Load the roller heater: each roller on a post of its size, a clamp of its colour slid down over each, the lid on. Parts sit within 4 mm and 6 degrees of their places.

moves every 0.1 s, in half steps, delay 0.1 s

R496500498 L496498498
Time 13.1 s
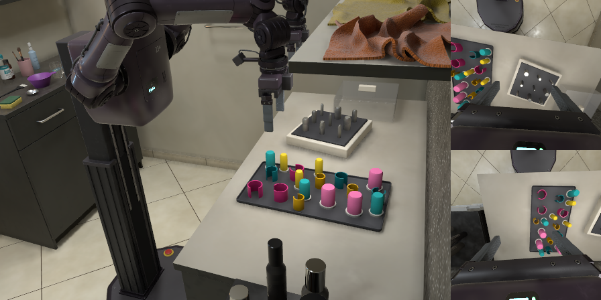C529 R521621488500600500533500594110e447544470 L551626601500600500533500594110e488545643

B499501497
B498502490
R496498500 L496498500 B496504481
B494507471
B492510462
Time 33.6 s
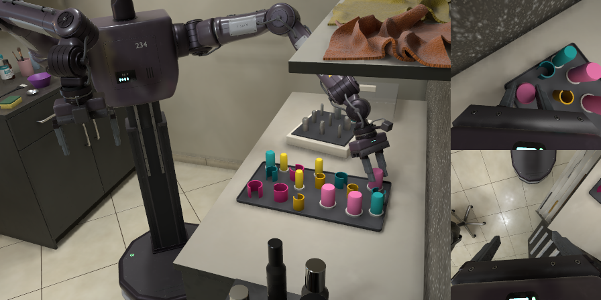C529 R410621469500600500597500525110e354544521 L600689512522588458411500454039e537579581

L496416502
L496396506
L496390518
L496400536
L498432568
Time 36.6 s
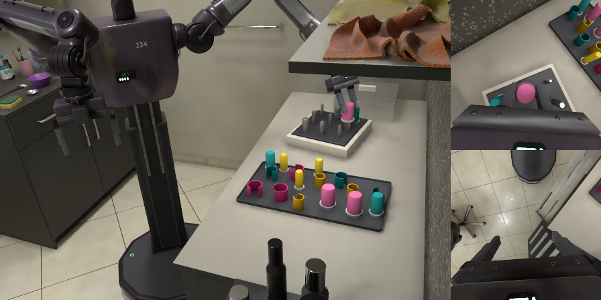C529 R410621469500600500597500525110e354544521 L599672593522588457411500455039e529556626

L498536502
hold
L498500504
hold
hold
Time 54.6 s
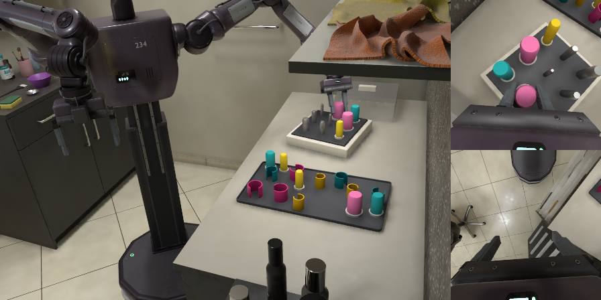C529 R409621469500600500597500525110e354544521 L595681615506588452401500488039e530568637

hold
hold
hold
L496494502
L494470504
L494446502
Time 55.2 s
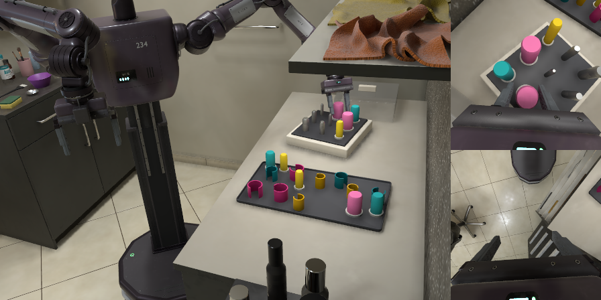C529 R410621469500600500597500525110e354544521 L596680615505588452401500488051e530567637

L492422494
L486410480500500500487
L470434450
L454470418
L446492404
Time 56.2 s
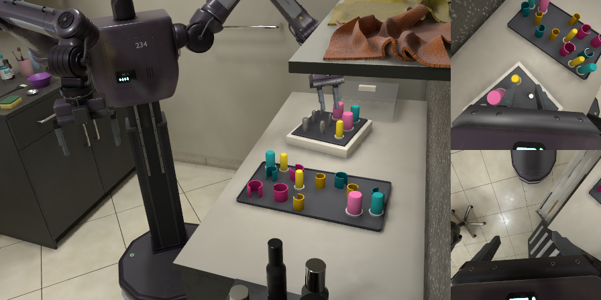C529 R410621469500600500597500525110e354544521 L576662579506588453401500488038e519544627

L446498404
L446498404
L444498404
L444496404
L444496404
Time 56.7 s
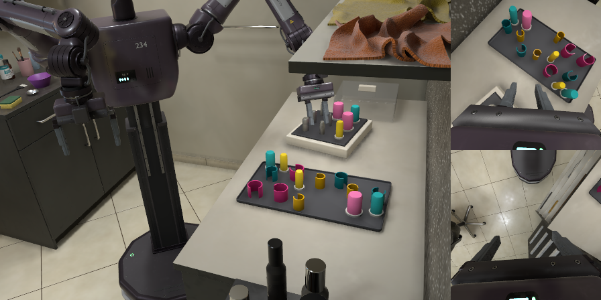C529 R410621469500600500597500525110e354544521 L561662552506588453401500488038e521544621

L444498404
L446500406
L446508408e534530450
L452534420e542544442
L464560438e546562444
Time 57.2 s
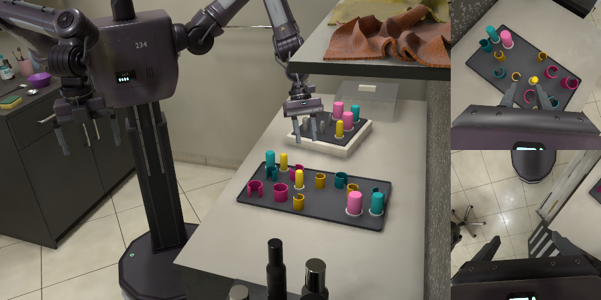C529 R409621469500600500597500525110e354543521 L547664525506588453401500488038e529551610

L480564464e538560458
L492552488
L496526502
L496506504
hold
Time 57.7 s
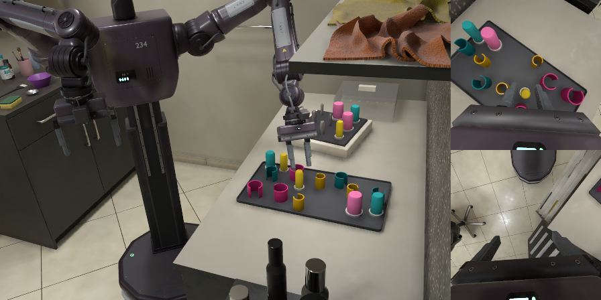C529 R410621469500600500597500525110e354543521 L543678519506588453401500488038e535561604

hold
L498512500
L498530502
L500544502
L500548502
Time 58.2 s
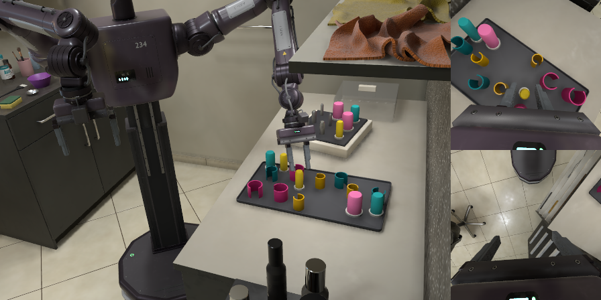C529 R409621469500600500597500525110e354543521 L543683518506588452401500488038e537566602

L498544504
L498532504
L496516502
hold
hold
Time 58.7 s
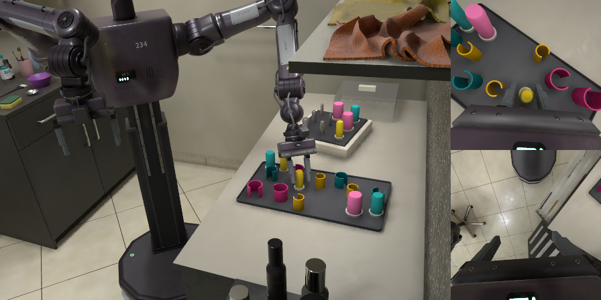C529 R410621469500600500597500525110e354543521 L543692518506588452401500488038e539572600

L498496504500500500482
hold
L498498502
hold
hold
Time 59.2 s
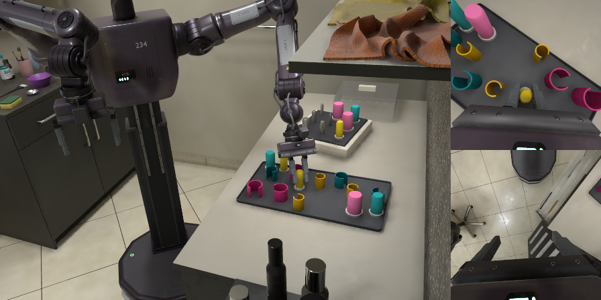C529 R410621469500600500597500525110e354543521 L543692518506588452401500488024e539572600

hold
L498498502500500498495
hold
hold
L498474502
L498448502e488464510
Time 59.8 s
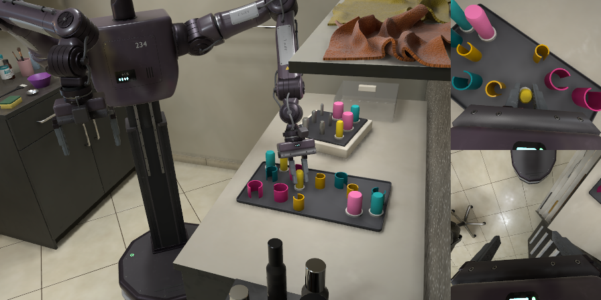C529 R410621469500600500597500525110e354544521 L543690518506588453401500488024e539571601

L498418502e478442514
L498400506e470430522
L504394516e462426534
L512402534e458432542
L528434560500504502500e460448550
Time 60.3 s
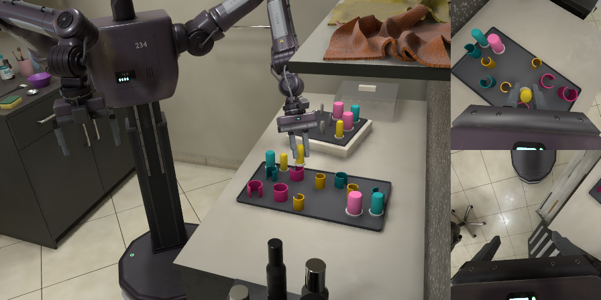C529 R409621469500600500597500525110e354544521 L544665522507588452401501488024e530552610

L540466584500506502500e466464548
L546488596500506500500e470474542
L548496598500506500500e476480534
L546498598500508500500
L546498598
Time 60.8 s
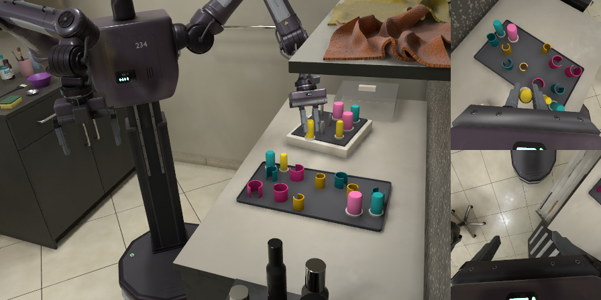C529 R410621469500600500597500525110e354544521 L557661547503588452400500494024e521544622

L546500600500506498500
L546500600500506500500
L548498598500506500500
L546498598500506500500
L546500598500506500500
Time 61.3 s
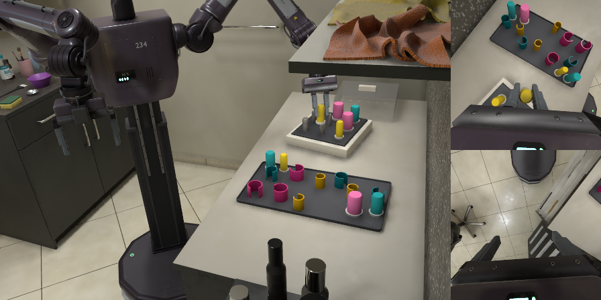C529 R410621469500600500597500525110e354544521 L571660575500587451400500499024e518544628

L546500598502506500500
L546498598502506498500
L542500592500506498500
L530514566
L516524538500502500500
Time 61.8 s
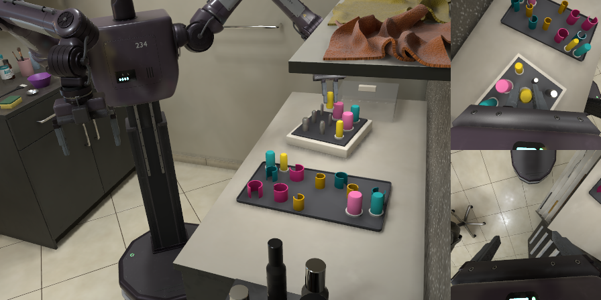C529 R410621469500600500597500525110e354544521 L583662599498588452400500505024e521550633

L506516516
L500504506
hold
hold
L496514500
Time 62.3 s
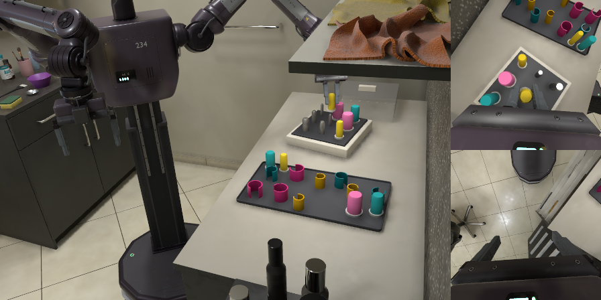C529 R409622469500600500597500525110e354544521 L584664601498588452400500505024e523551633

L498532500
L498546500
L500554500
L498554500
L498546500
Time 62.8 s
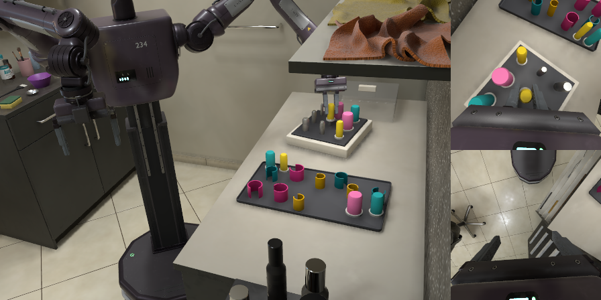C529 R410621469500600500597500525110e354544521 L584678601497588452400500505024e528560633

L498524502
L498506500
hold
hold
L498500500500500500512
hold
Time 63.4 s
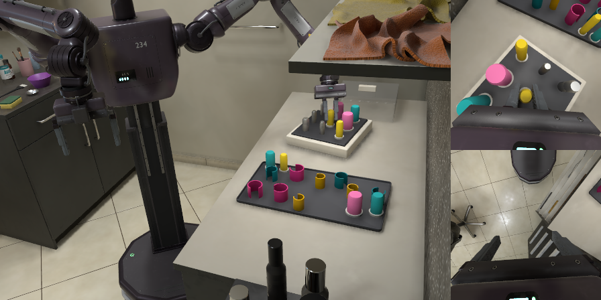C529 R409621469500600500597500525110e354544521 L584681601498588452400500505024e530562632

hold
hold
L498494502
L498474504
L496450502
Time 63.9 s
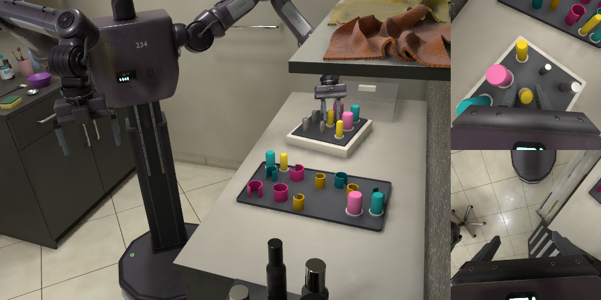C529 R410621469500600500597500525110e354544521 L584679600498588452400500505036e529561632

L492426500
L486414494500502500509
L474434484500510500500
L460466474502520500500
L444488460502528500500
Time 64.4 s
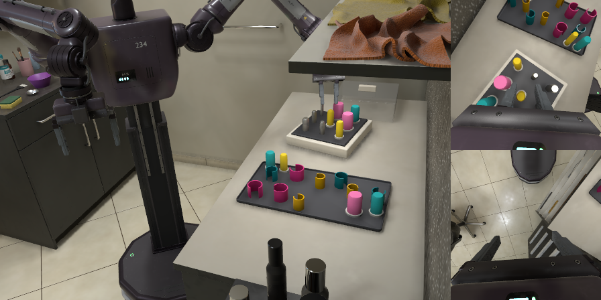C529 R409621469500600500597500525110e354544521 L579662597494588453401501513045e521548630

L430496448502532498500
L422498444502536498500
L418498442502536498500
L416498444502536498500
L418498444502538498500
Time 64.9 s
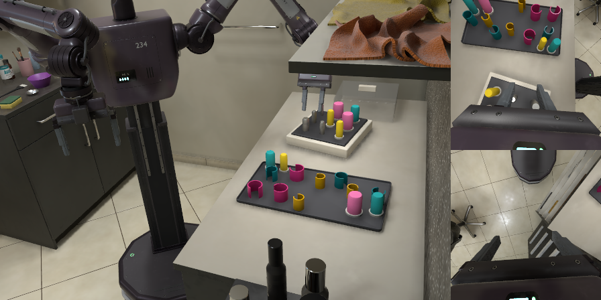C529 R409621469500600500597500525110e354544521 L558662581481590460411502545045e518540619

L420498444504538498500
L420498444504536498500e490488476
L418498444502536500500e496496504
L420498446502536500500e504506514
L428500452502536498500e510512510
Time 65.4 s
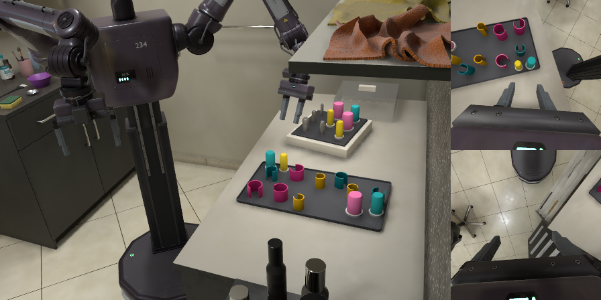C529 R409621469500600500597500525110e354544521 L536662565470591471432501574045e516537615

L438502458502534498500e518518504
L452504466502532498500e524520498
L462512474502528498500e530526492
L464536476502516500500e544546496
L464556476500506500500e552560490
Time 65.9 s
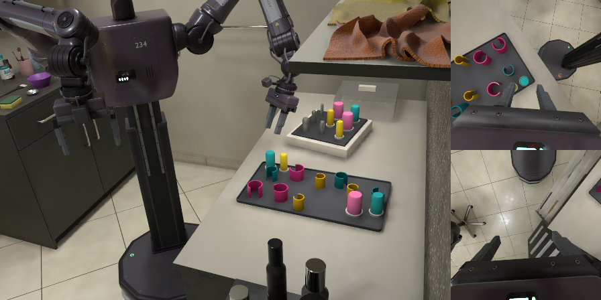C529 R409622469500600500597500525110e354544521 L523667555465592482454500589045e523544615

L474560484
L488550494
L496528500
hold
hold
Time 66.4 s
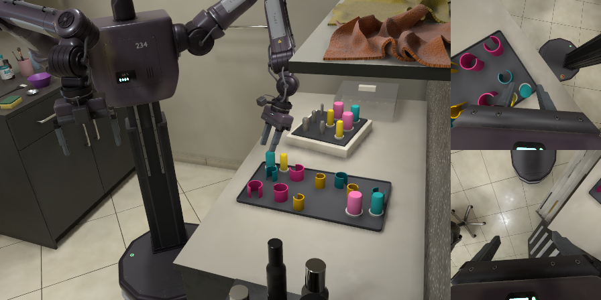C529 R410621469500600500597500525110e354544521 L520678553465592482455500589045e530553612

L496496502
hold
hold
L498514502
L498530502
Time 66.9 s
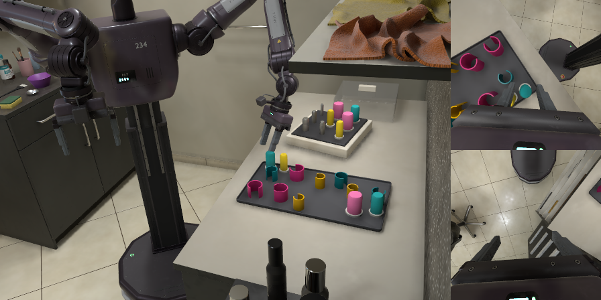C529 R409621469500600500597500525110e354544521 L520679553465592482455500589045e530553612

L498544502
L498550502
L498544502
L498534502
L496518504
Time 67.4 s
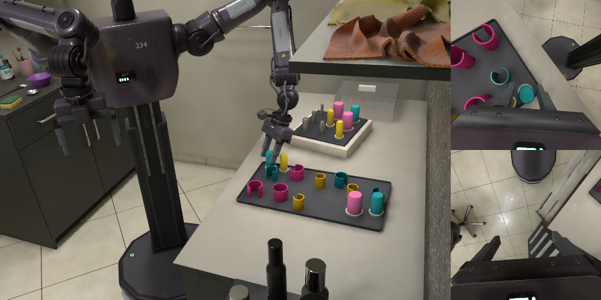C529 R410621469500600500597500525110e354544521 L520692553465592482455500589045e536564609

hold
hold
L498498502500500500482
hold
hold
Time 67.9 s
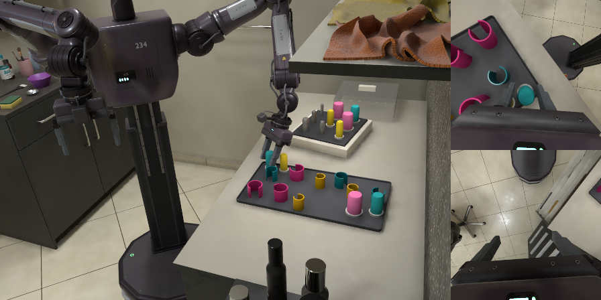C529 R409621469500600500597500525110e354544521 L520692553465592482455500589045e537565609

hold
hold
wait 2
L498496500500500498495
hold
L498498502
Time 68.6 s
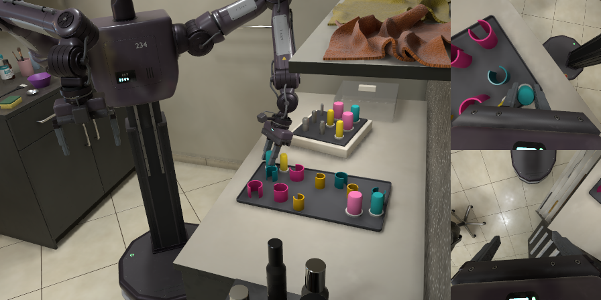C529 R410621469500600500597500525110e354544521 L520692553465592482455500589031e536564609

hold
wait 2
L498476502
L498452502
L496426502
L496408504
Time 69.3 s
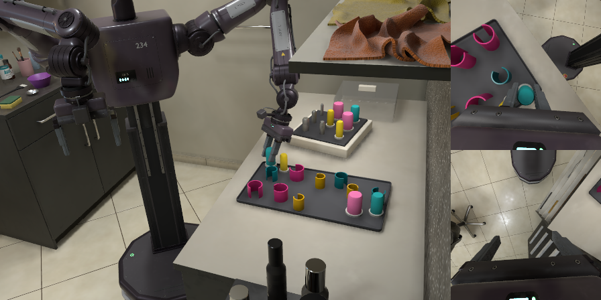C529 R410621469500600500597500525110e354544521 L520685553466592482455500589031e532556611

L506398508
L518404516500498502500
L542430532500496502500
L568458548500494500500e478482530
L582480556500492500500e496504530
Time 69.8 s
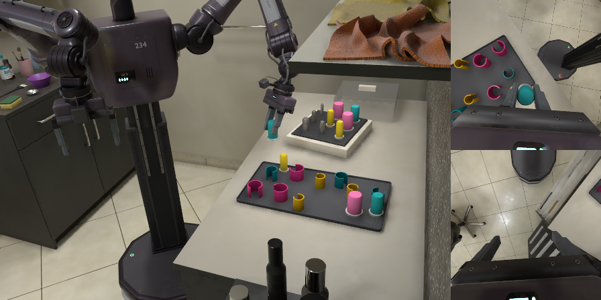C529 R409621469500600500597500525110e354544521 L527662558466592481452500588031e519542621

L584494558500490500500
L582500560500492500500
L582500560502492500500
L582500560502492500500
L584498558500492498500
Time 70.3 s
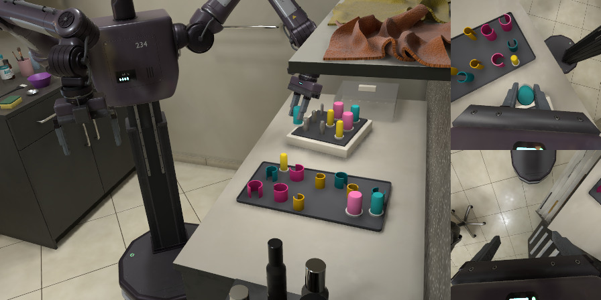C529 R410621469500600500597500525110e354544521 L551661574467592479445499584031e521544623

L582498558500492498500
L576502556500492500500
L554514542500494500500
L528524524
L508516508
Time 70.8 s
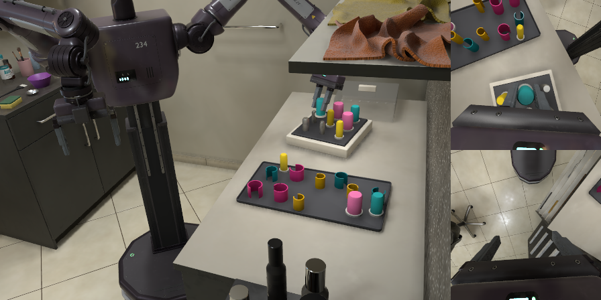C529 R410621469500600500597500525110e354544521 L571663588468592476440500580031e527551622

hold
hold
L496498502
hold
hold
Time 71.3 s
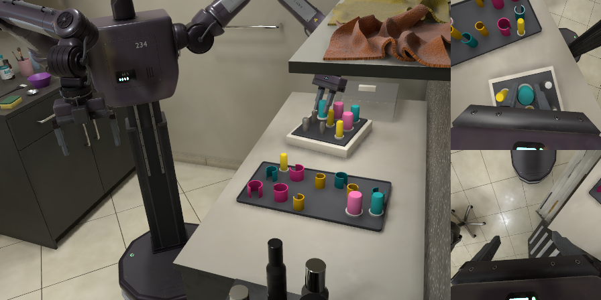C529 R409621469500600500597500525110e354544521 L571665588469592476440500580031e527551622

L498514500
L496532498
L496546500
L496552502
L498552500
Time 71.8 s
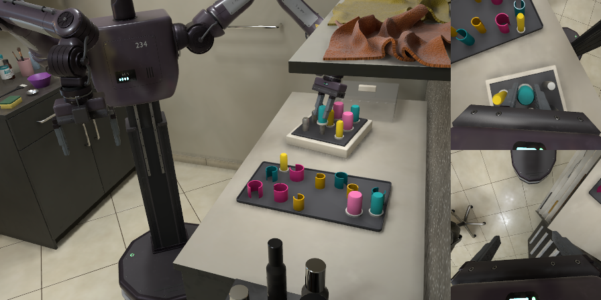C529 R409621469500600500597500525110e354544521 L571673588468592477440500580031e531557622

L498546500
L498526500
hold
hold
L496498500500498500512
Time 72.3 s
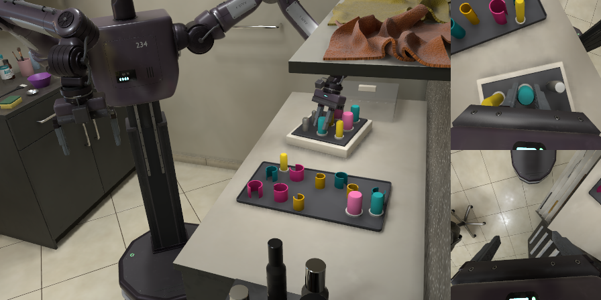C529 R409621469500600500597500525110e354544521 L571681588469592476440500580031e533561621

hold
hold
hold
hold
L498498504
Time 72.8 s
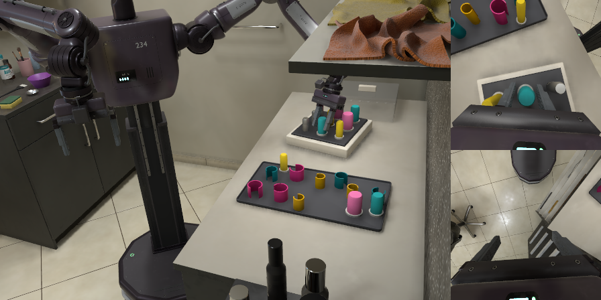C529 R409621469500600500597500525110e354544521 L571681587468592476439500579043e533561621

L498486504
L498466502
L496438498
L490412494
L472418476500500498495
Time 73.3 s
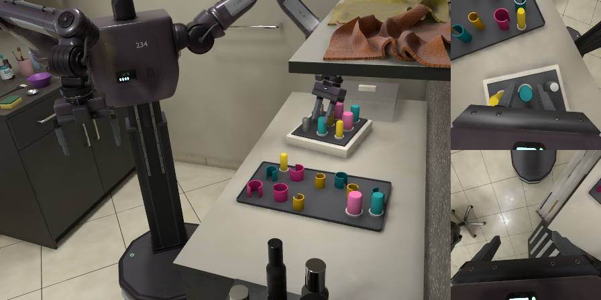C529 R410621469500600500597500525110e354544521 L570669587469592476439500579043e528553622

L446452450
L428480432
L424492426
L424498426
L422498426
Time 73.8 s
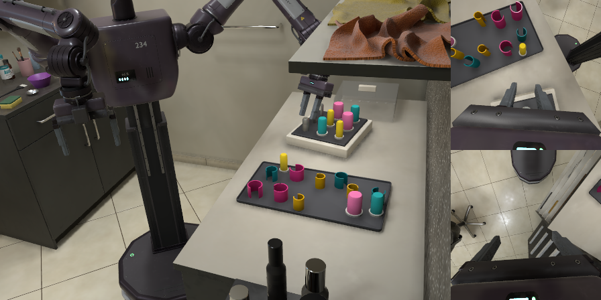C529 R410621469500600500597500525110e354544521 L552662569470592477439500579038e522545622

L422500426
L422504426
L430522432
L442552446
L462566464
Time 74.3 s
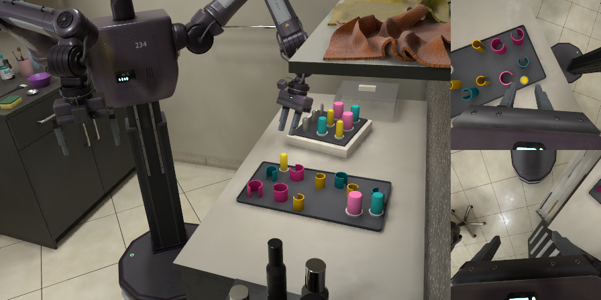C529 R409621469500600500597500525110e354544521 L533669550469592477439500579038e528550617

L482558484
L494538498
hold
hold
L496496502
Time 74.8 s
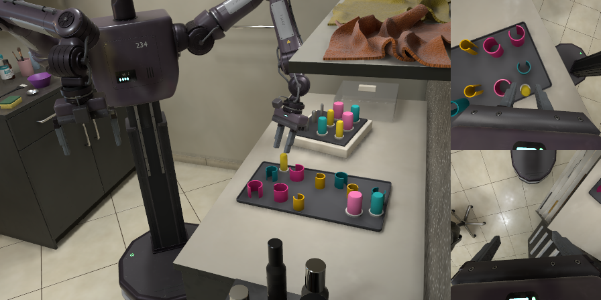C529 R410621469500600500597500525110e354544521 L531678547469592476439500579038e532557615

hold
L498508502
L500522502
L498536502
L496546502
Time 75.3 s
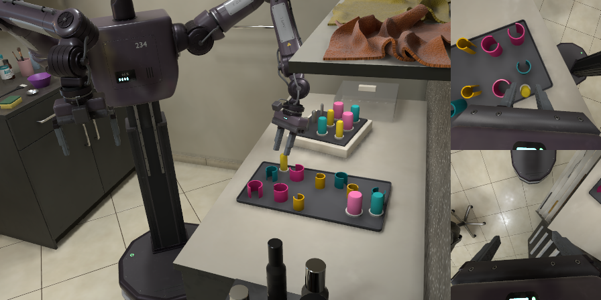C529 R410621469500600500597500525110e354544521 L531683547469592476439500579038e534561614

L498548502
L498540502
L498526502500500500500
hold
hold
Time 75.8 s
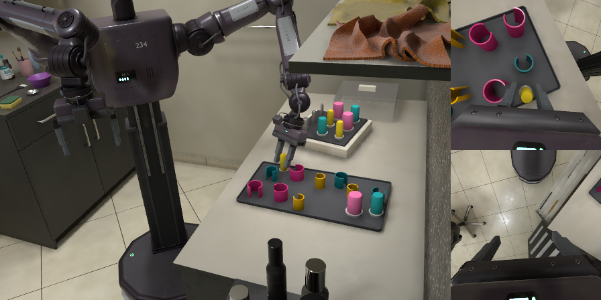C529 R410621469500600500597500525110e354544521 L531692547469592476439500580038e538569612

L496498502500500500483
hold
hold
hold
hold
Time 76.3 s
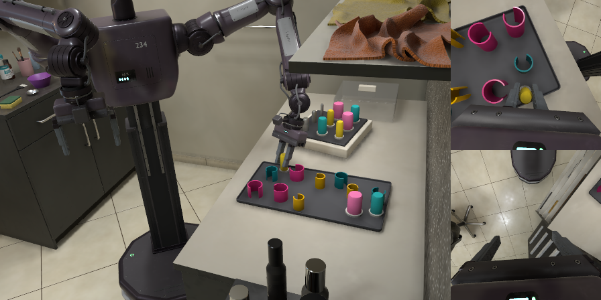C529 R410621469500600500597500525110e354544521 L531692547469592477439500580024e538569612

hold
L498496502500500500494
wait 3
L498476504
L498448504
L498420502
L496400504
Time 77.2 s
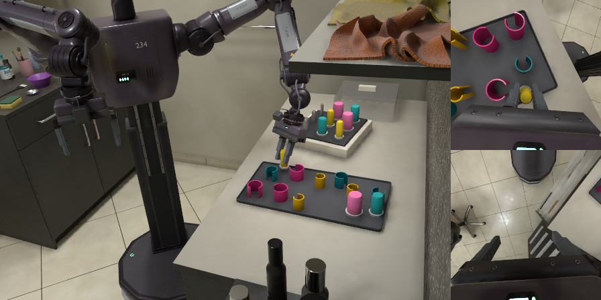C529 R410621469500600500597500525110e354544521 L531685547469592477439500579024e534560614

L504394516
L516404532500502500500
L532436558
L546466582
L554486592
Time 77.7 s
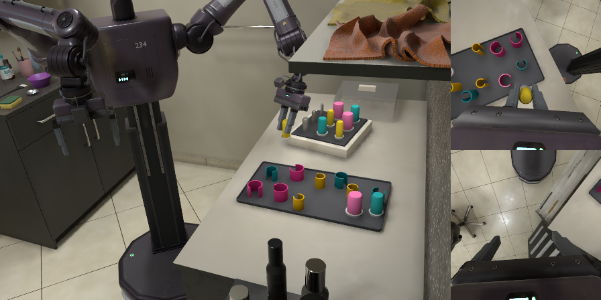C529 R409621469500600500597500525110e354544521 L536662557469592477440500580024e521544623

L556496594
L554500594
L554500594
L554500596
L554498596
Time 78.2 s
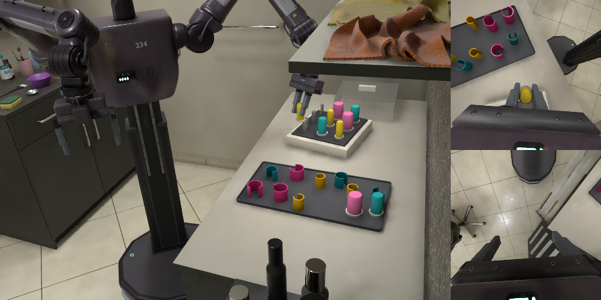C529 R410621469500600500597500525110e354544521 L552661583469592476440500580024e518542626

L554498596
L554500594
L554500594
L554498594
L552498594
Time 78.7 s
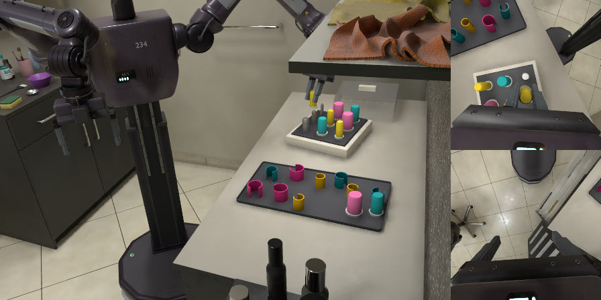C529 R410621469500600500597500525110e354544521 L568661609468592476440500580024e522547627

L550502588e528536500
L536514564e528538498
L518524538e522534500
L506516516e514520500
Le506508498
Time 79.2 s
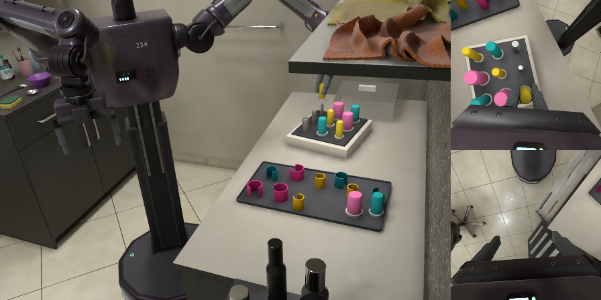C529 R410621469500600500597500525110e354544521 L579664627468592477440500580024e528555628

hold
L496498500
L498502502
L496516502
L496532502
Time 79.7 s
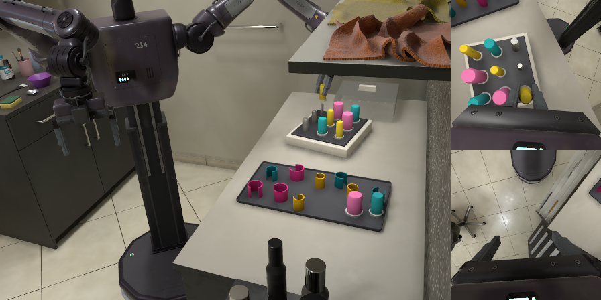C529 R409621469500600500597500525110e354544521 L579665627469592477440500580024e528556628

L496544500
L496552500
L496554502
L498548502
L498526502
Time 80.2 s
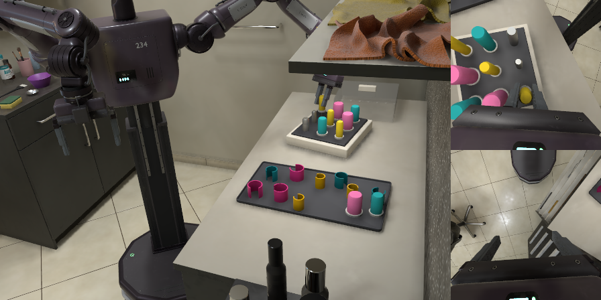C529 R410621469500600500597500525110e354544521 L578679627469592477440500580024e533565628

L496506500
hold
hold
L498500500500500500512
hold
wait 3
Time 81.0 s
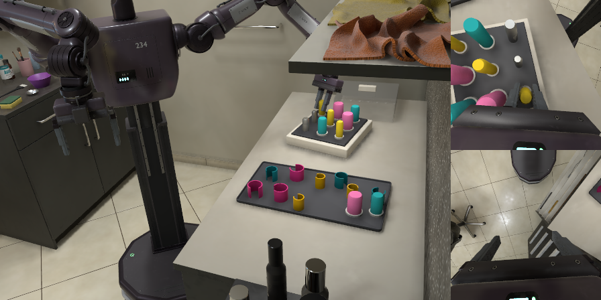C529 R409621469500600500597500525110e354544521 L578681627469592477440500580024e533566628

hold
hold
L498496502
L498492504
L498474502
